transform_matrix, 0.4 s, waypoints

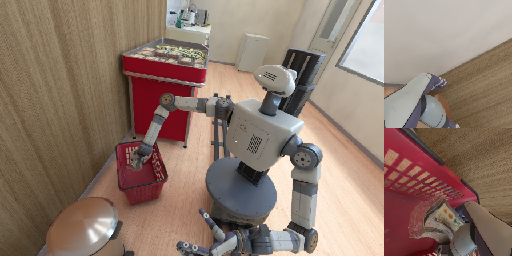R 429 -554 210, -41 -16 -90, 60 -79 -13, 42, tips 17 13 124, 21 68 125, 4 72 127, -12 84 121, -28 90 109. L 579 123 577, 30 -94 13, -95 -29 10, 96, tips 15 12 123, 21 -106 124, 4 -106 125, -13 -107 122, -28 -104 102. Base. Camera 813 284 1124, -60 -59 -55, -75 64 13
right matrix: 0.691 0.598 -0.406 0.429 0.589 -0.792 -0.165 -0.554 -0.420 -0.125 -0.899 0.210; gripper: 0.042; thumb: 0.017 0.013 0.124; index: 0.021 0.068 0.125; middle: 0.004 0.072 0.127; ring: -0.012 0.084 0.121; little: -0.028 0.090 0.109
left matrix: 0.055 -0.952 0.302 0.579 0.159 -0.290 -0.944 0.123 0.986 0.100 0.135 0.577; gripper: 0.096; thumb: 0.015 0.012 0.123; index: 0.021 -0.106 0.124; middle: 0.004 -0.106 0.125; ring: -0.013 -0.107 0.122; little: -0.028 -0.104 0.102
base: 0.000 0.000 0.000

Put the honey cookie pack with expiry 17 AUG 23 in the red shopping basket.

right matrix: 0.692 0.600 -0.402 0.430 0.589 -0.791 -0.167 -0.553 -0.418 -0.121 -0.900 0.079; gripper: 0.027; thumb: 0.015 0.026 0.123; index: 0.021 0.064 0.124; middle: 0.004 0.064 0.125; ring: -0.012 0.082 0.122; little: -0.028 0.089 0.109
left matrix: 0.055 -0.952 0.301 0.578 0.160 -0.289 -0.944 0.123 0.986 0.100 0.136 0.577
